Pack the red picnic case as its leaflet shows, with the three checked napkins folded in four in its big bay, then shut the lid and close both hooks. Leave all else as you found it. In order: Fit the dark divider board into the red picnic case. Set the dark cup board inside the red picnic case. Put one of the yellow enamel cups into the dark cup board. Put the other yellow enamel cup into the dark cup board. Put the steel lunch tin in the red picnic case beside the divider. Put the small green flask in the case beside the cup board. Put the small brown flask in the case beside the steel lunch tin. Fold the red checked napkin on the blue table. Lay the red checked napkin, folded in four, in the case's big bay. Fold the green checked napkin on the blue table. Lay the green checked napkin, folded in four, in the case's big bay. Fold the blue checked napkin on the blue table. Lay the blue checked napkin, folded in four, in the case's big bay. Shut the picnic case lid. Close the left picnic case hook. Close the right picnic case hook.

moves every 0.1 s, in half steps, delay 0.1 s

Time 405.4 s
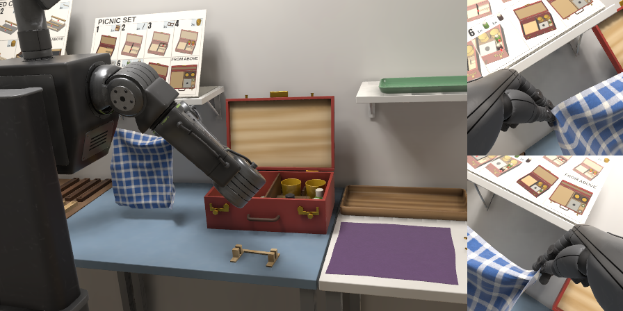C517 R450596629475578557514444582000t510544603i519541605m504530601r491536547l482535543e495602525 L398595646542587527461544419000t512462605i519458606m506458606r492464547l482465543e308603591

hold
hold
hold
hold
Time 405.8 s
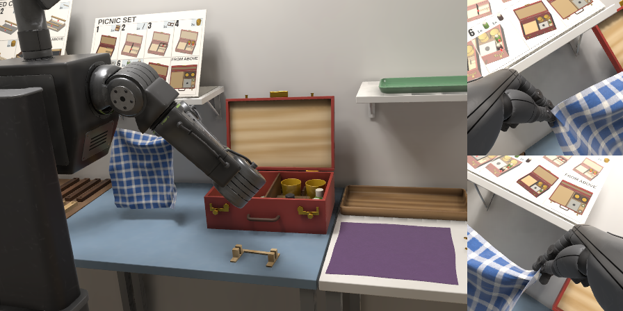C517 R450596629475578557514444582000t510544603i519541605m504530601r491536547l482535543e495602525 L398595646542587527461544419000t512462605i519458606m506458606r492464547l482465543e308603591

hold
hold
hold
hold
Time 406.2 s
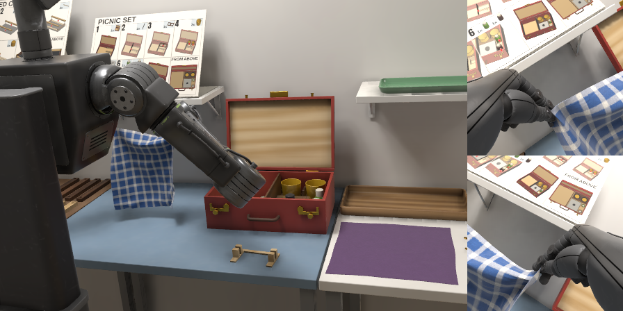C517 R450596629475578557514444582000t510544603i519541605m504530601r491536547l482535543e495602525 L398595646542587527461544419000t512462605i519458606m506458606r492464547l482465543e308603591

hold
hold
hold
hold
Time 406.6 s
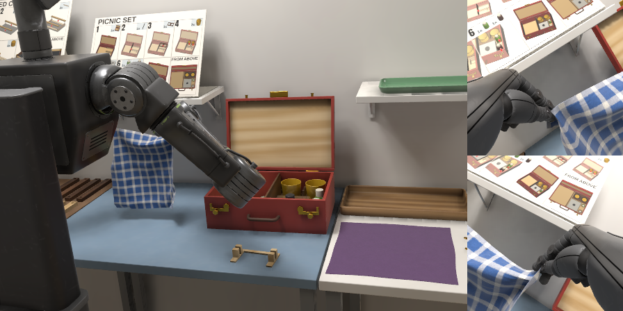C517 R450596629475578557514444582000t510544603i519541605m504530601r491536547l482535543e495602525 L398595646542587527461544419000t512462605i519458605m506458606r492464547l482465543e308603591

hold
hold
hold
hold
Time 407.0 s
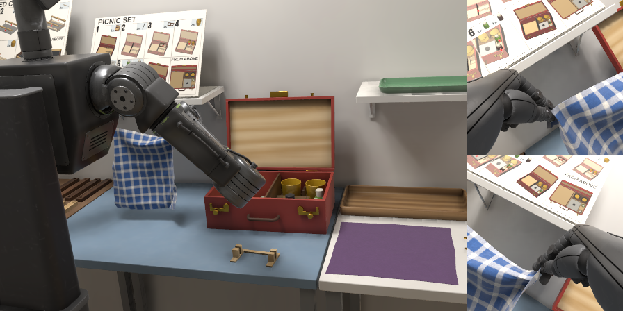C517 R450596629475578557514444582000t510544603i519541605m504530601r491536547l482535543e495602525 L398595646542587527461544419000t512462605i519458605m506458606r492464547l482465543e308603591

hold
hold
hold
hold
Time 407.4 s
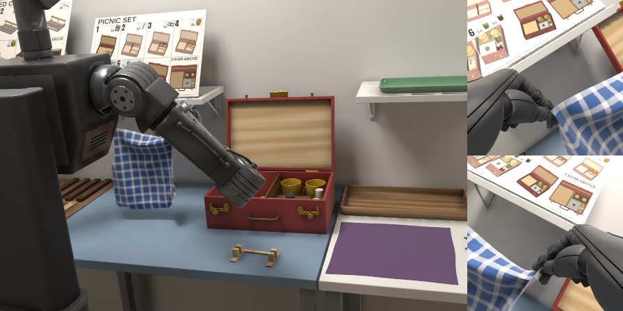C517 R450596629475578557514444582000t510544603i519541605m504530601r491536547l482535543e495602525 L398595646542587527461544419000t512462605i519458606m506458606r492464547l482465543e308603591

hold
hold
hold
hold
